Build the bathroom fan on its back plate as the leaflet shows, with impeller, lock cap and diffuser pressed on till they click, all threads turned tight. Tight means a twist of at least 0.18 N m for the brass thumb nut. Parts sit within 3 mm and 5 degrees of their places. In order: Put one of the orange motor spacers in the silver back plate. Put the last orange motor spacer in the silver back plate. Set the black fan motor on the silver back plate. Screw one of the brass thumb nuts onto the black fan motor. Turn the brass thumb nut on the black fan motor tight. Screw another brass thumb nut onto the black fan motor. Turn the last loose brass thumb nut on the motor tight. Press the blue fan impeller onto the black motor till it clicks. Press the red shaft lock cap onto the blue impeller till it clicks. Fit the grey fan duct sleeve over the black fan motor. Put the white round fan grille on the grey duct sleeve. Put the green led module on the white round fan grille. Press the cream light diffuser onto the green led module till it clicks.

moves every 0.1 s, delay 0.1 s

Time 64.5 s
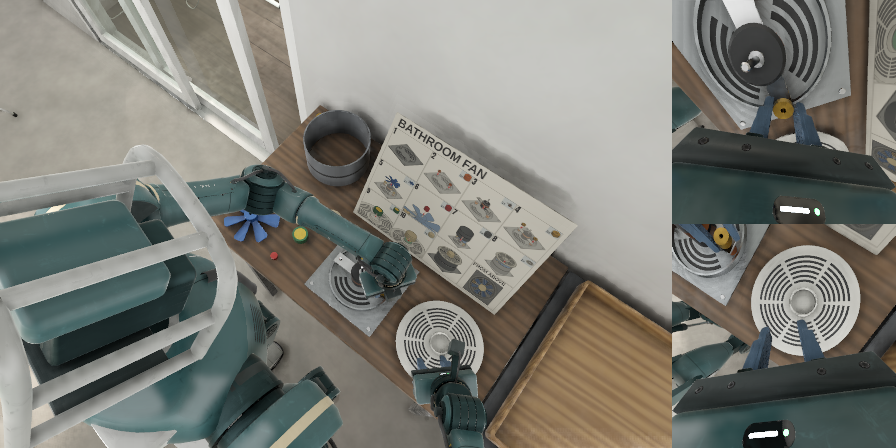C568 R539747276494588547600502509037e533667182 L518760315500600500596500528025e454703354

hold
L500500500500504500500
L500500500500523500500
L500500500500544500500
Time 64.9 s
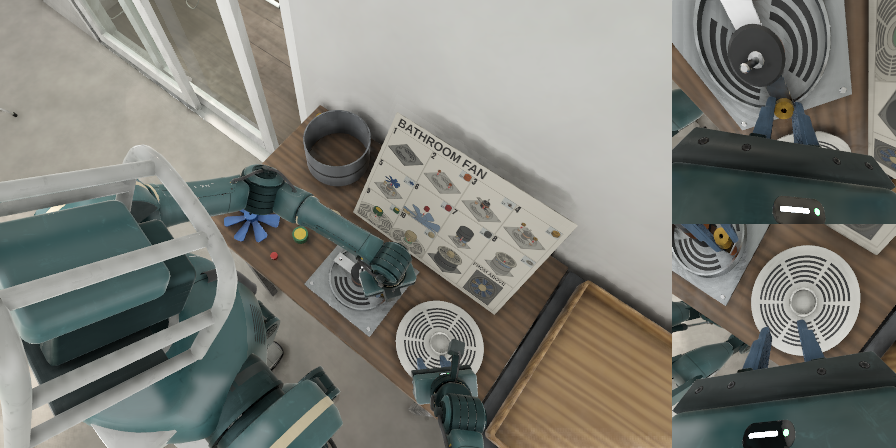C568 R539747276494588547600502509037e533667182 L518760315500600500599500514024e454702355

L500500500500553499500
L500500500500555499500
L500500500500555499500
L500500500500555499500
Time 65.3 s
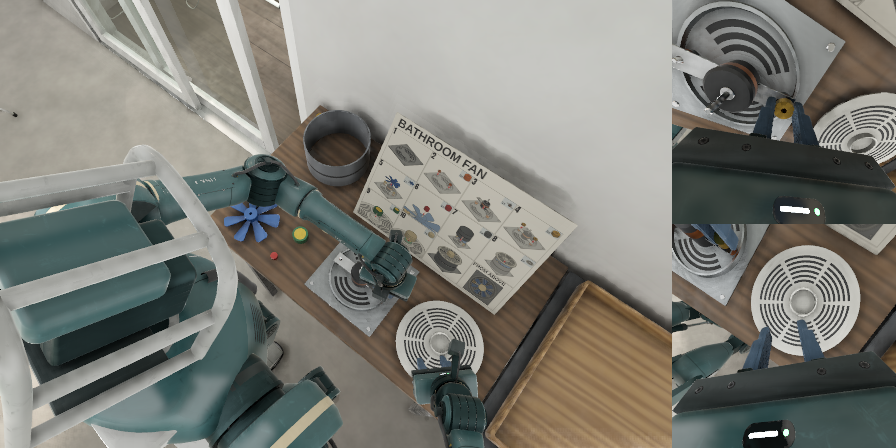C568 R539747276494588547600502509037e533667182 L518760315500600500578500438024e457697357

L500500500500555499500
L500500500500555499500
L500500500500555499500
L500500500500555499500
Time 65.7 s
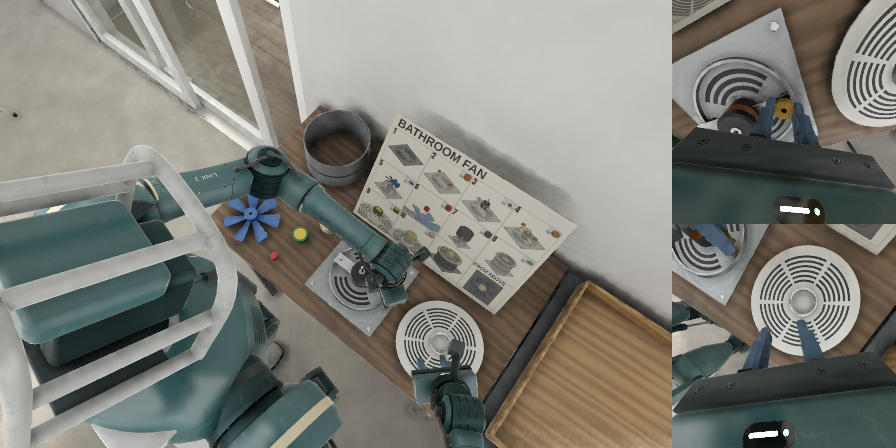C568 R539747276494588547600502509037e533667182 L518760315500600500507500400024e459692359

L500500500500554500500
L500500500500554500500
L500500500500555500500
L500499500500555499500
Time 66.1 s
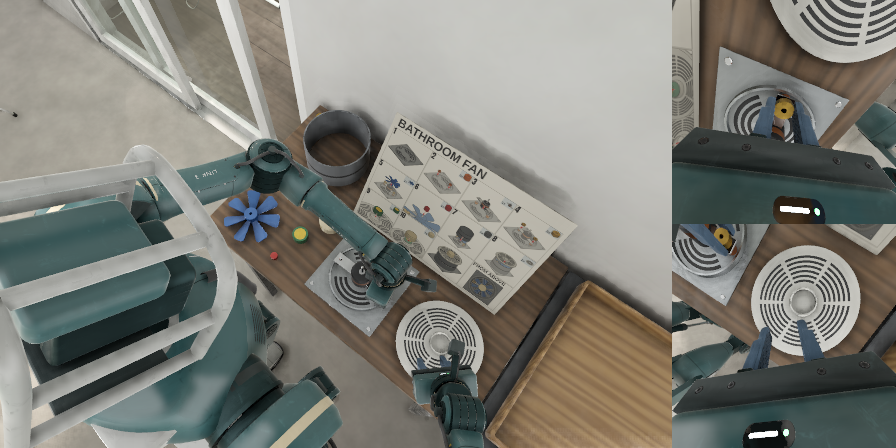C568 R539747276494588547600502509037e533667182 L518760315500600500432500427024e460688360

L500499500500555499500
L500499500500555499500
L500499500500555499500
L500499500500555499500
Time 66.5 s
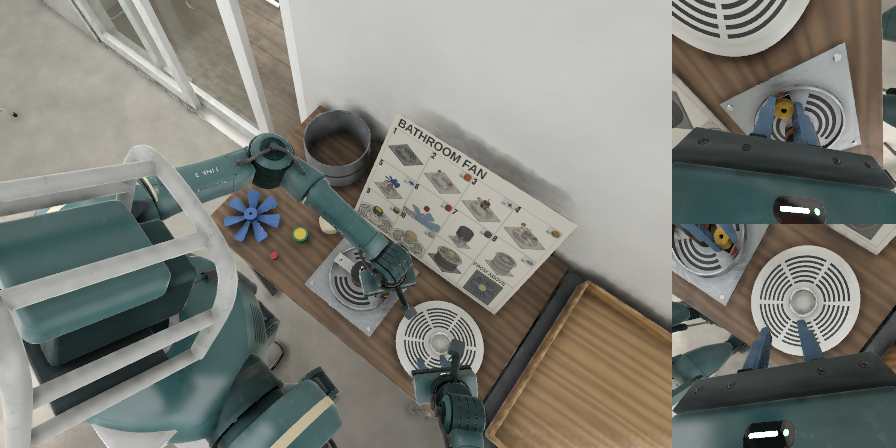C568 R539747276494588547600502509037e533667182 L518760315500600500400500501024e461685360

L500499500500555499500
L500499500500555499500
L501499500500555499500
L501499500500555499500
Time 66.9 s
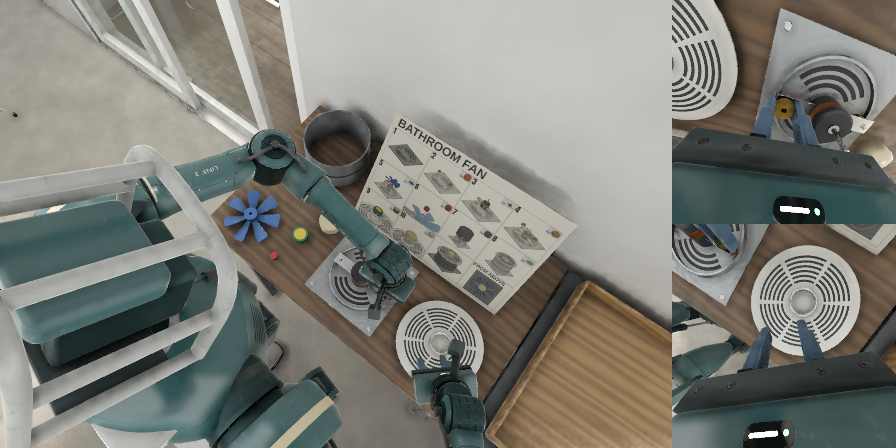C568 R539747276494588547600502509037e533667182 L518760315500600500433500574024e463682360

L501499500500555499500
L501499500500555499500
L501499499500555499500
L501499499499551499500
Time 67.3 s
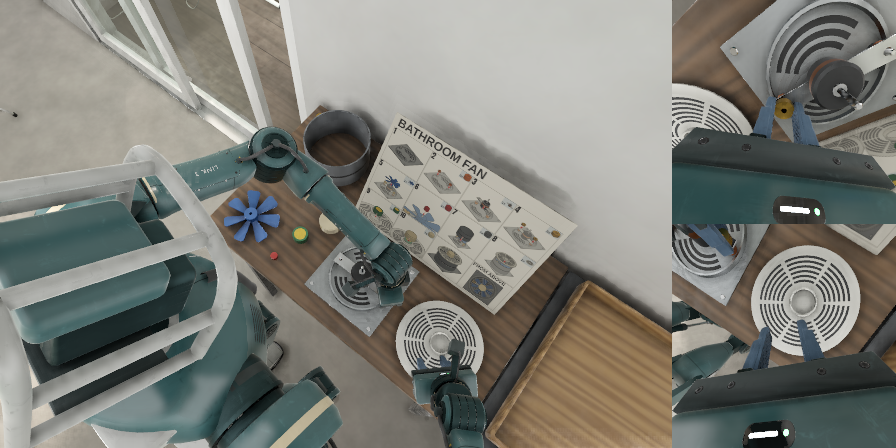C568 R539747276494588547600502509037e533667182 L518760315500600501508499600024e463679360

L501499499499532499500
hold
L501499499499502499500
hold
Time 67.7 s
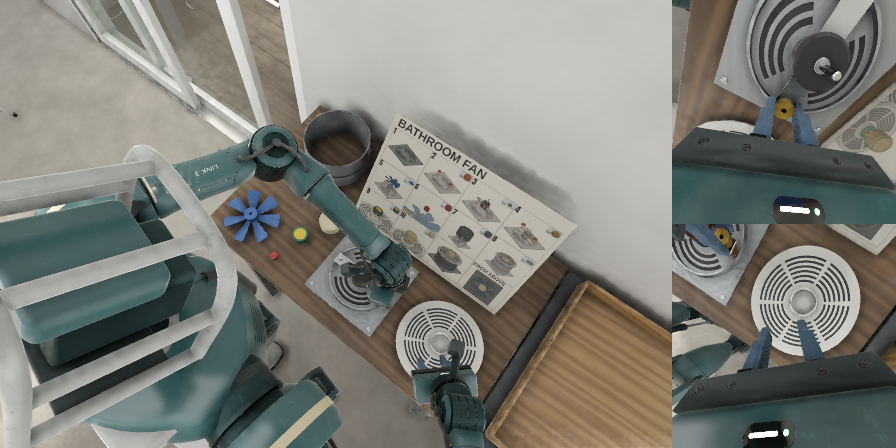C568 R539747276494588547600502509037e533667182 L518760315500600500536500593024e464679360

hold
L501499499500499500510
L501499499500499500508
hold
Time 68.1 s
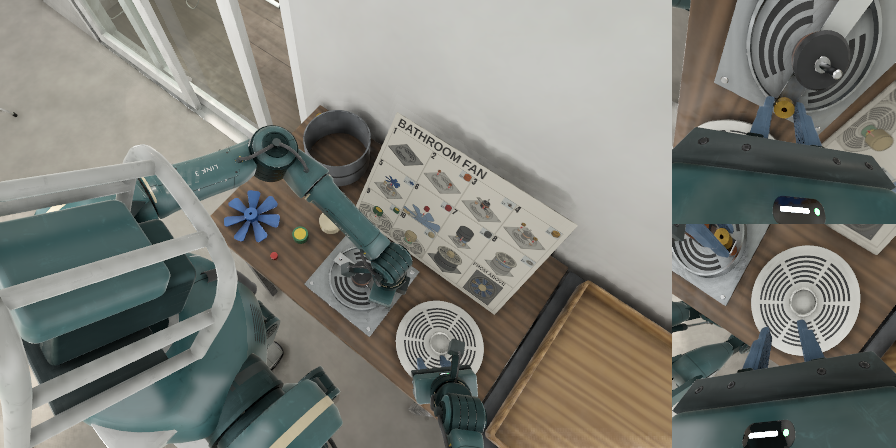C568 R539747275494588547600502509037e533667182 L518760315500600501536500593032e464678359

hold
L499500500500496500500
L499500500500477500500
L500500500500457500500
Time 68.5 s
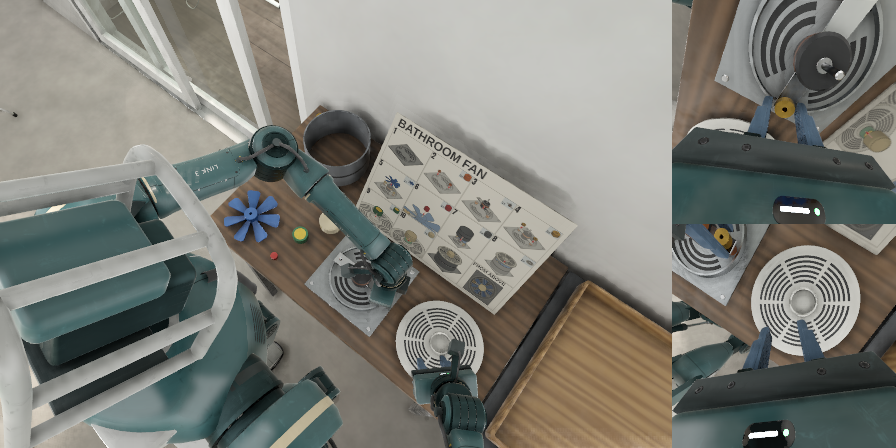C568 R539747276494588547600502509037e533667182 L518760315500600500522500597032e464679360

L500501500499447500500e496509502
L500500500500445500500
L500500500500445500500
L501500500500445500500
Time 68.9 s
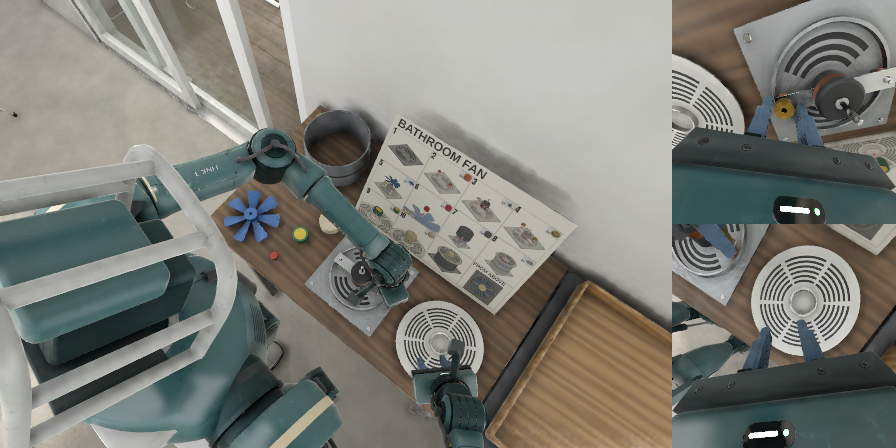C568 R539747276494588547600502509037e533667182 L518760315501600500445500584032e462682360

L500500500500445500500
L499500501500445500500
L500500500499445500500
L500500500499445500500
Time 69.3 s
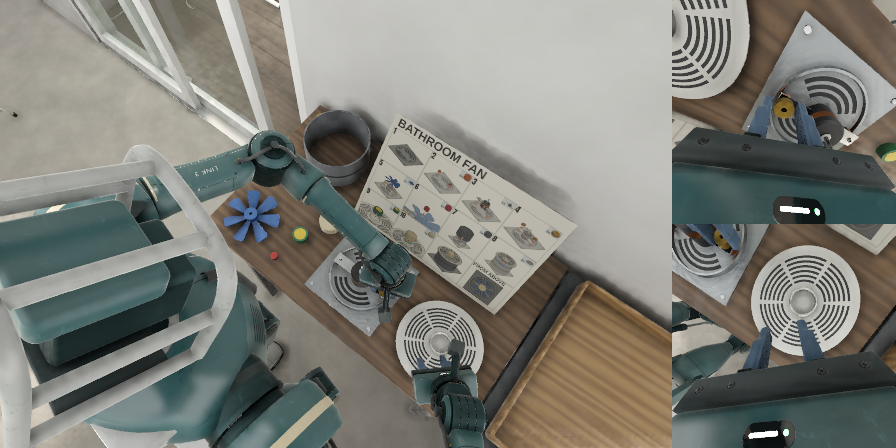C568 R539747276494588547600502509037e533667182 L518759315501600500401501516032e461684360

L500501500500446501500
L500500500500446501500
L500500500500445500500
L500500501500445500500e495511500
